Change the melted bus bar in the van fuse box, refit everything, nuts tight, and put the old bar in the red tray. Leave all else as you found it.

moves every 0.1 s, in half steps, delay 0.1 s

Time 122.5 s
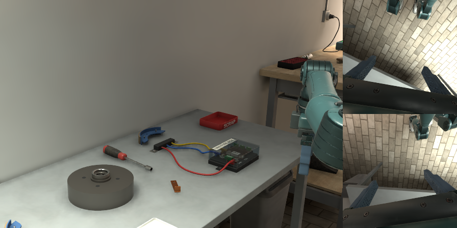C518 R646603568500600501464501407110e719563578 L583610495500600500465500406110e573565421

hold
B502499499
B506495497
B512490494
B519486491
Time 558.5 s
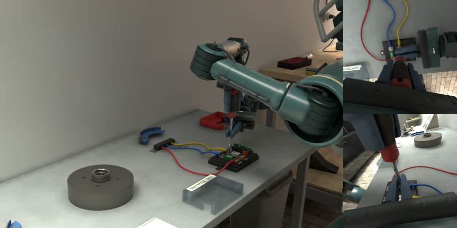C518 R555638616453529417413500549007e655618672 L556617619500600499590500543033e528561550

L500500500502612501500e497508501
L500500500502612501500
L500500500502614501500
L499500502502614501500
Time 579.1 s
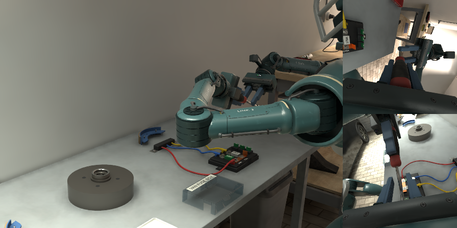C518 R570610623450553431422506562030e668595680 L561604613558542570528409532029e517590501

R500500500
hold
hold
hold
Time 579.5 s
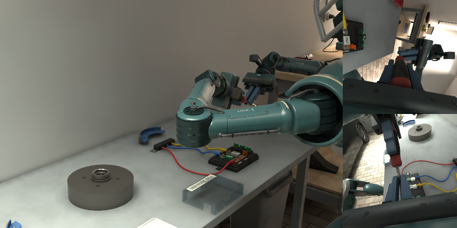C518 R570610623450553431421506561007e668595680 L561605613558542570528409532029e517590501

hold
hold
L500500500500500500531
hold
hold
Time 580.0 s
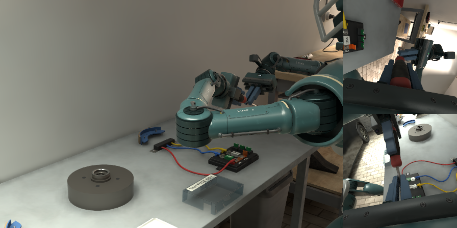C518 R570610623450553431421507562006e668595680 L561605613558543570528409532033e517590501

hold
L500500500
hold
L498496495
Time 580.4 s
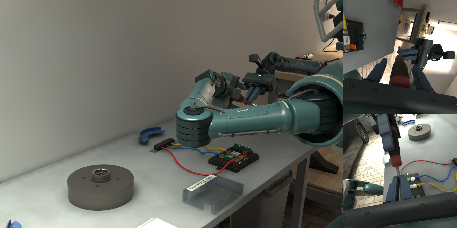C518 R570610623450553431422507562006e668595680 L561605613558542570528409532060e517590501

L490492487
L477484472
L465474456
L456468446
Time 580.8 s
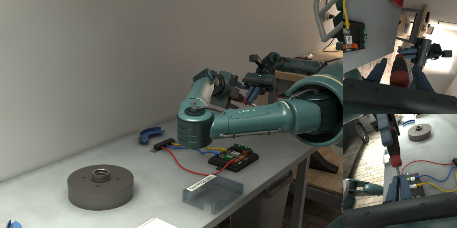C518 R570610623450553431422507562006e668595680 L559603610558542570528409532060e517590498

L451466441
L456468441499504506500
L466474439500508520500
L476482435498516539500
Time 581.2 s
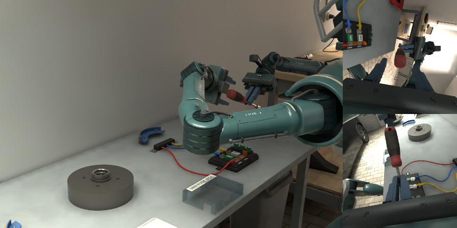C518 R570610623450553431422507562006e668595680 L549595597558543569530410532060e521588486

L489490432495528557500
R490502502502506496500 L498494431491536564500
R473508508505514489500 L501496428488542567500
R446518518507530479500 L500496426486548566500
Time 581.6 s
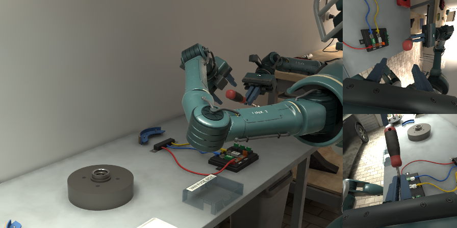C518 R569610623450554432423507563006e667595680 L546592582549566557566429525060e523583481

R417530529510548467500 L498496425483552563500
R397536535512560464500 L497494427481554557500e498470510
R389538539513566464500 L498494425477558553500
R388536540514572469500 L498492425472560549500
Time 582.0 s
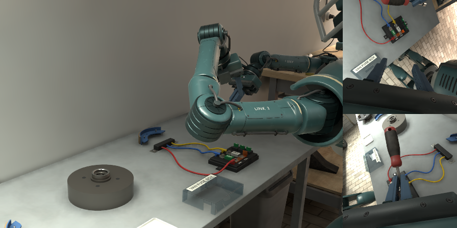C518 R552616629445569454450517585006e652588679 L546591566529590533595470499060e523577482

R389536543516576474500 L497490429470558544500
R389534543515578480500 L496490439474550534500e502468510
R390532541515578487500 L499494458480536522500e507468499
R395528539516574494500 L500496476486520511500e505478498
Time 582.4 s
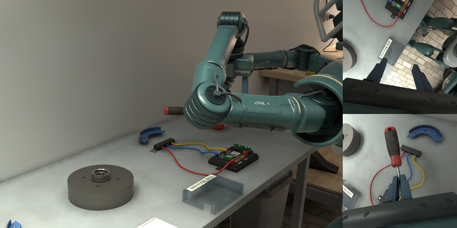C518 R528624638446584493507512599006e627579670 L545589550505600506592498461060e523571484

R403526536515568500500 L500500491494508504500
R416522533514562502500 L501500498
R437518525512548503500
R460510515509530504500
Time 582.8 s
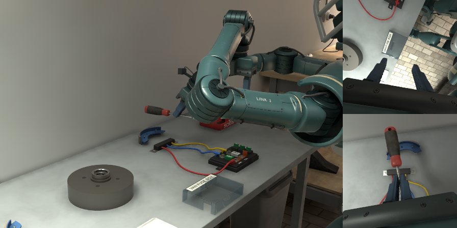C518 R506630646454584529556502583006e604579649 L545588547500600500588500453060e523568484

R483506508505514502500
R497502503
hold
hold
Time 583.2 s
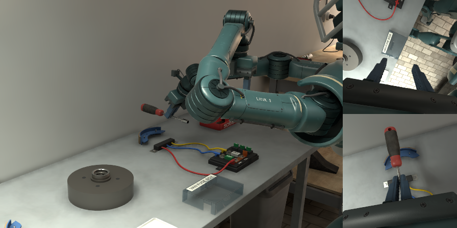C518 R501632649458582539567500574006e598581640 L545588547501600500588499453060e523568484

hold
hold
B500502500
R500500500 B500506500
B500512500
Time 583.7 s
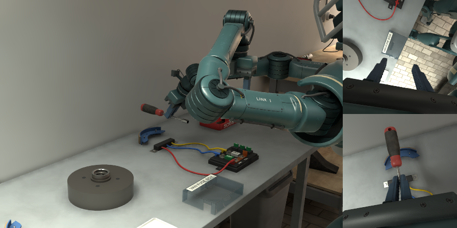C518 R501632648458582538567500574006e598581640 L545588547501600500588499453060e523568484

B500517500
B500522500
B499526500
B499530500
